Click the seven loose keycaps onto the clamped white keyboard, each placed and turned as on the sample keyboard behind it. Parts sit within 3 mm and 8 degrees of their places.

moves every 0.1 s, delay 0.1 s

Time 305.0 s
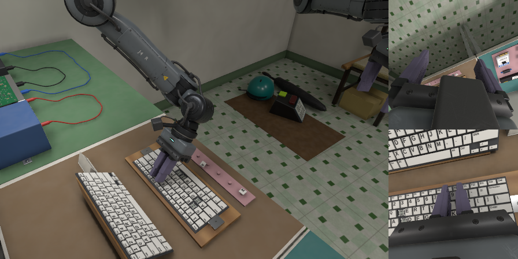C539 R475638367450576459436500577015e445535403 L607582381493600493500493400094e591546471

hold
hold
hold
R500500500
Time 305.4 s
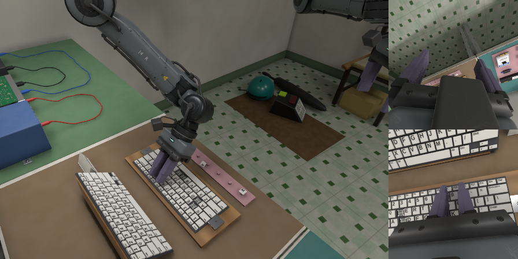C539 R475638367450576459436500577021e445535403 L607582381493600493500493400094e591546471

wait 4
R500497500
R500495500500500500479
hold
R500499501
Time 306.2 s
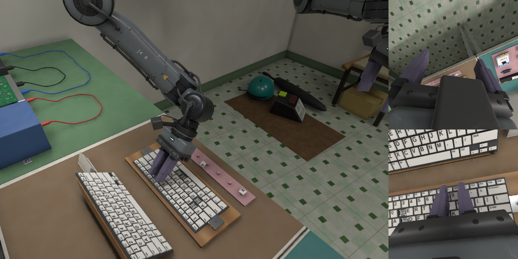C539 R475637367450576459436500577021e445535402 L607582381493600493500493400094e591546471

hold
R500500500
hold
hold
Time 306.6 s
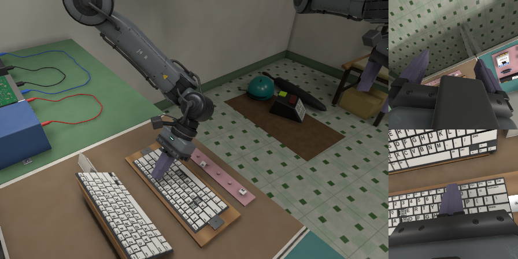C539 R475637367450576459436500577000e445535402 L607582381493600493500493400094e591546471

R500504500
R500507500
R500509501
R500510501
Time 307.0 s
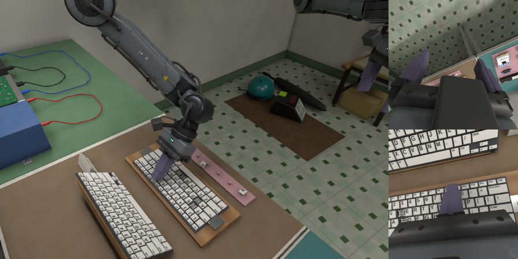C539 R475638367450576459437500577000e445535403 L607582381493600493500493400094e591546471

R500510501
hold
hold
R500502501503499496500
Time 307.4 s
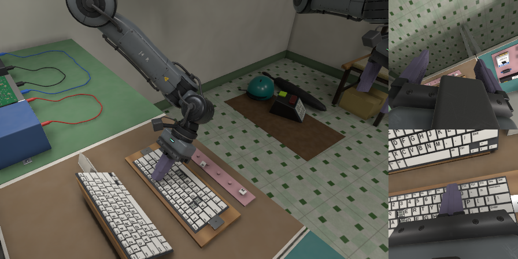C539 R475638367449576459437500578000e446536403 L606583381493600493500493400094e591546471

R502495501506498493525
R510490506509498490500
R519488509511499487500
R531493516511499486500
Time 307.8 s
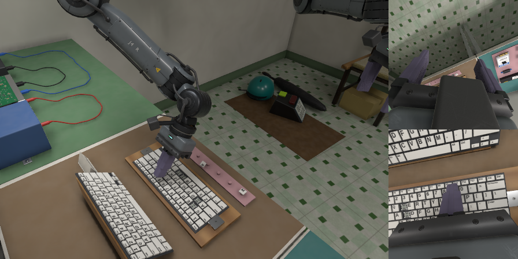C539 R478636369459585466435499576000e439533410 L607582381493600493500493400094e591546471

R541498522511498487500
R546501524511498487500
R545502523511499487500
R535504519510499489500
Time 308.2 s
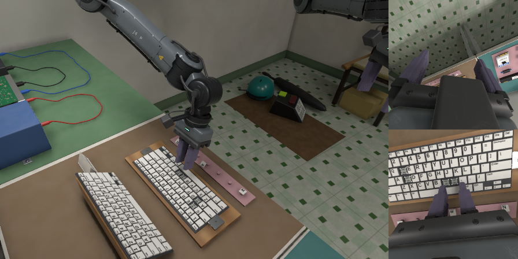C539 R496635378479596481434500575025e441535428 L607582381493600493500493400094e591546471

R525505513508499491500
R513503507
hold
hold
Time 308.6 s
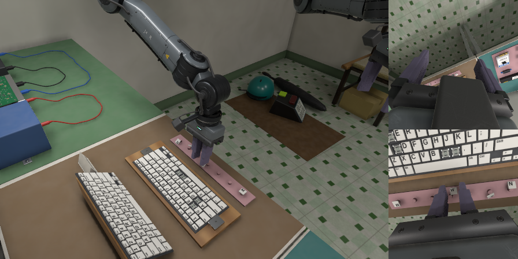C539 R505636383489599490433500574025e450539440 L607582381493600493500493400094e591546471

hold
R501507499
R501512499501500499500
R501512499e509504503
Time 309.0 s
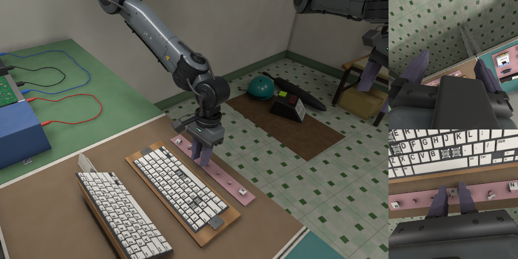C539 R505638383489599490433500574025e451540440 L607582381493600493500493400094e591546471

R501509500e506503501
R500505500e503501499
hold
R500501500
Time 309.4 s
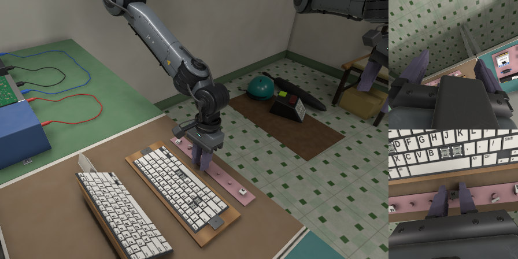C539 R506641383490599491433500574025e453541440 L607582381493600493500493400094e591546471

hold
R500500500500500500488
hold
hold
hold
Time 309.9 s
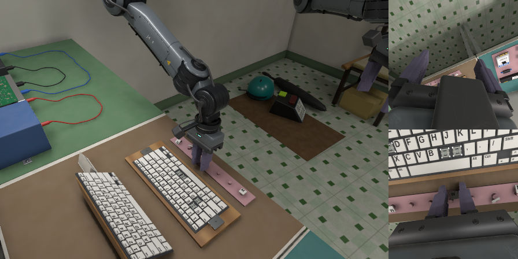C539 R506642383490599491433500574025e454541440 L607582381493600493500493400094e591546471

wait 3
R500500500500500500496
hold
hold
R501491499497500503500
R501483498495500506500
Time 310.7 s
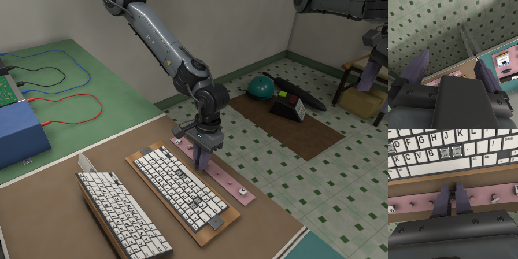C539 R506641383489599490433500574015e454541440 L607582381493600493500493400094e591546471

R498484489492501509500
R496489477490502511500
R492494461489502512500
R491497449489501512500
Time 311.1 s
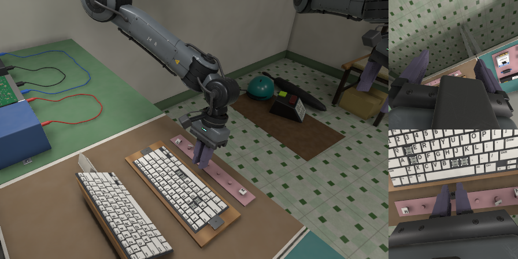C539 R504635376475594478434500575015e447539423 L607582381493600493500493400094e591546471

R490500444490501513500
R491502446490502512500
R493503457491502510500
R495504471493501508500
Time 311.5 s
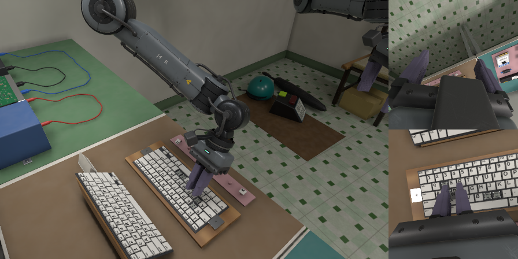C539 R500635352457583464436500577015e454540402 L607582381493600493500493400094e591546471

R497505485
R499506496499500501500
hold
hold
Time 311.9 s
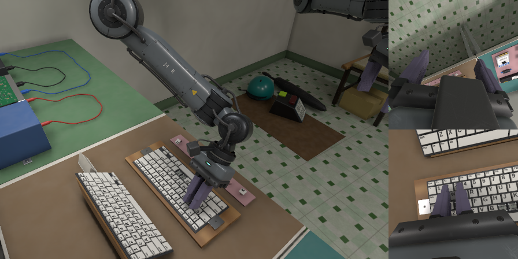C539 R499637347453579461436500577015e460541396 L607582381493600493500493400094e591546471

hold
hold
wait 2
R500502500
R500503500500500500510
